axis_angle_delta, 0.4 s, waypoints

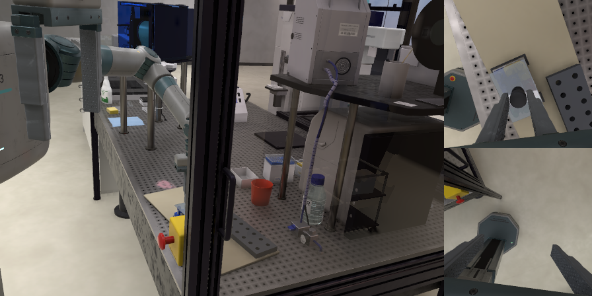R 358 -219 1446, 0 0 -100, 0 -100 0, 128. L 404 482 968, 0 0 -100, 89 46 0, 34. Base. Camera 623 -692 1597, -11 93 -34, 99 14 7

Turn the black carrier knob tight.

right position: 0.0 -0.1 0.0
left position: 0.0 -0.1 0.1; rotation: 0.00 -0.01 -1.00 40.4; gripper: 0.0
base: 0.1 0.0 0.0
